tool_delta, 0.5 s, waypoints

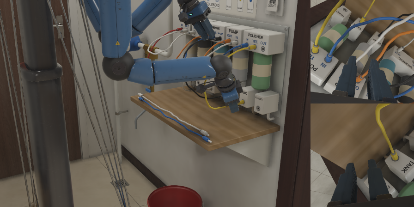R 273 483 1294, 33 79 52, -13 -51 85, 22. L 191 249 1415, 53 84 15, -70 33 64, 22. Base. Camera 590, -1 34 94, 100 2 0

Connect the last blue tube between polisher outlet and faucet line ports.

R593443465545480536500 L572679502473487458500 B500500500
